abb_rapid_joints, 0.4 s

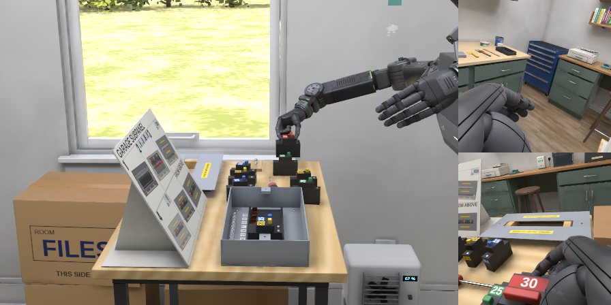R joints 41 82 -57 75 150 -50 -22, 501 -437 104, 1 76 -65, 100 -2 0, 22, tips 12 15 105, 13 62 105, 5 37 55, -8 34 49, -18 34 44. L joints 87 128 -55 140 85 -52 97, 351 415 379, 69 -42 -59, -55 -83 -6, 81, tips 13 10 103, 18 -89 104, 3 -89 105, -11 -90 102, -24 -88 86. Torso joints 694. Base. Camera 585 1540 619, 5 -96 -27, -100 -5 -1
T_ROB_R: MoveAbsJ [41.4,81.5,-56.9,75.4,150.1,-49.6,-21.9], vmax, fine, tool0;
T_ROB_R: g_MoveTo 22.0;
T_ROB_R: Set_thumb [11.7,15.2,104.5];
T_ROB_R: Set_index [12.5,62.2,105.3];
T_ROB_R: Set_middle [5.1,37.4,55.3];
T_ROB_R: Set_ring [-8.1,33.6,48.8];
T_ROB_R: Set_little [-18.0,34.3,43.9];
T_ROB_L: MoveAbsJ [87.0,128.2,-55.2,139.6,85.1,-51.6,97.0], vmax, fine, tool0;
T_ROB_L: g_MoveTo 80.6;
T_ROB_L: Set_thumb [12.6,10.3,103.3];
T_ROB_L: Set_index [17.8,-89.0,104.3];
T_ROB_L: Set_middle [3.3,-89.5,105.3];
T_ROB_L: Set_ring [-10.6,-90.1,102.1];
T_ROB_L: Set_little [-23.7,-87.9,85.7];
Set_torso [694.5];
Set_base [0.0,0.0,0.0];

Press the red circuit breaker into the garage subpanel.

T_ROB_R: MoveAbsJ [46.5,82.9,-56.3,95.6,133.8,-37.7,1.8], vmax, fine, tool0;
T_ROB_R: g_MoveTo 7.2;
T_ROB_R: Set_thumb [14.7,37.2,98.5];
T_ROB_R: Set_index [14.7,41.1,99.2];
T_ROB_R: Set_middle [5.1,37.4,52.8];
T_ROB_R: Set_ring [-8.1,34.6,47.3];
T_ROB_R: Set_little [-17.9,34.5,42.9];
T_ROB_L: MoveAbsJ [87.0,128.2,-55.2,139.6,85.2,-51.6,97.0], vmax, fine, tool0;
Set_base [0.1,-0.1,0.0];
